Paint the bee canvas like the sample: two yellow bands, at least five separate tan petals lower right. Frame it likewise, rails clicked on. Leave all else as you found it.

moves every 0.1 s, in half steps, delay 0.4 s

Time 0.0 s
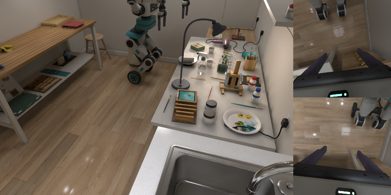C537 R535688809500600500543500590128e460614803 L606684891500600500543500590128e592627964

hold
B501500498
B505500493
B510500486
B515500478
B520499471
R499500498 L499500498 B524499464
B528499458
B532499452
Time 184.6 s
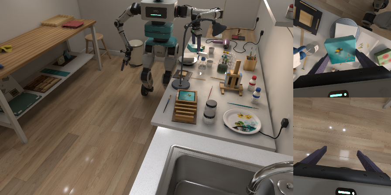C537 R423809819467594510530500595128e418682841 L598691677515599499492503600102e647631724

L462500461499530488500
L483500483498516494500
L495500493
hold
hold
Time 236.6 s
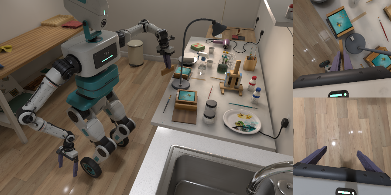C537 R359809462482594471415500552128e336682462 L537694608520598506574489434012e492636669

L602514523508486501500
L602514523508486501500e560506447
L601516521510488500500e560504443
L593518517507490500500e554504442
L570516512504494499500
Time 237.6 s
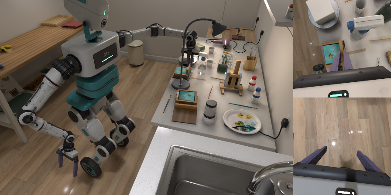C537 R359809462482594471415500552128e336682462 L582702627509597522592500460012e510639651

hold
hold
hold
L502500499
L503502498
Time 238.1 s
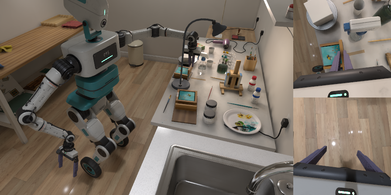C537 R359809462482594471415500552128e336682462 L583703627510597523591500460012e512639649

L504506499
L504510499
L503520500
L501528502
L498528501
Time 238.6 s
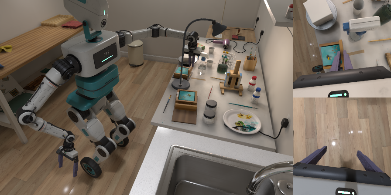C537 R359809462482594471415500552128e336682462 L584703626510597522591500459012e512639649

L497524500
L498520501
L497516502
L498510501
L500506500
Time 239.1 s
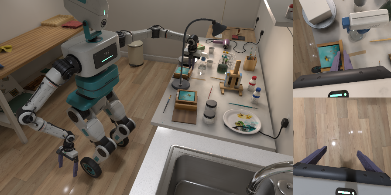C537 R359809462482594471415500552128e336682462 L584710627510597523591500459012e512641648

L500504500
hold
hold
hold
hold
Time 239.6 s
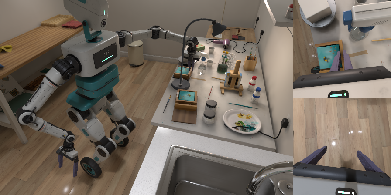C537 R359809462482594471415500552128e336682462 L584713627510597523591500459012e512642649

L500502500
L500504500
L500506500
L500506500
hold
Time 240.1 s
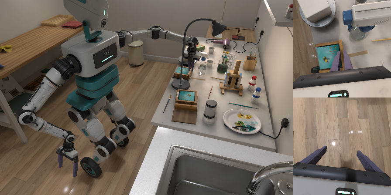C537 R359809462482594471415500552128e336682462 L584713627510597523591500459012e512642649

hold
L500502500502500499500
hold
L500500500500500500500
hold
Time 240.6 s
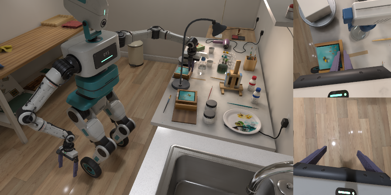C537 R359809462482594471415500552128e336682462 L584714627510597522591500460012e512642648

L500496500501500502500
L500494500502500503500
hold
L500502500
L500504500
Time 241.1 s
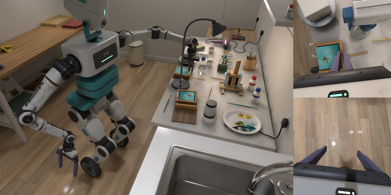C537 R359809462482594471415500552128e336682462 L584714627510597523592500460012e512642648

L500504500
hold
hold
hold
hold
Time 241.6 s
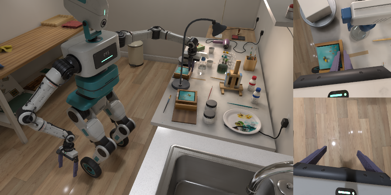C537 R359809462482594471415500552128e336682462 L584714627508597524592502460012e513642647

hold
L500500500500500500508
hold
L500500500500500500510
L500500500500500500509
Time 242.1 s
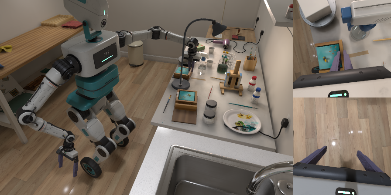C537 R359809462482594471415500552128e336682462 L584714627508597524592502460012e513642647

hold
hold
L500498500
L500496500498500501500
L502494496492500503500
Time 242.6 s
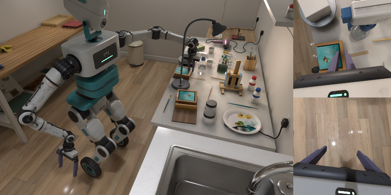C537 R359809462482594471415500552128e336682462 L584714627508597524592502460022e513642647

L506494491485500506500
L510496486479500508500
L512502482473500510500
L510506486476500507500
L504510492483500504500
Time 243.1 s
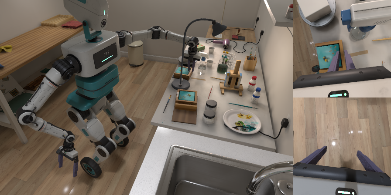C537 R359809462482594471415500552128e336682462 L584713626507598520592502460021e513642647

L502508496
L502506499
L502506499500500500500
hold
hold
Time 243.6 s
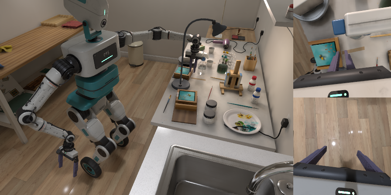C537 R359809462482594471415500552128e336682462 L586715623500600500591500460021e514643645

L500510500
L500514500
L500520500
L500528500
L502530499
